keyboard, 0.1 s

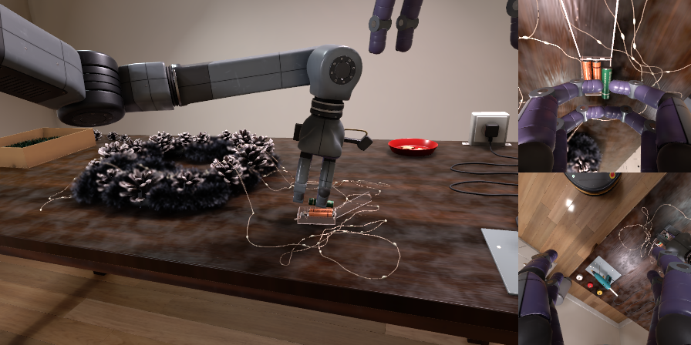R 204 -3 418, 0 100 0, -42 0 91, 151, tips 22 -87 176, 22 87 176, -22 87 176, -22 -87 176. L 84 298 693, -18 98 4, -20 0 -98, 7, tips 22 15 156, 22 -11 157, -22 -7 155, -22 7 155. Camera 343, -2 31 95, 100 6 0

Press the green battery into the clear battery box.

L> x7
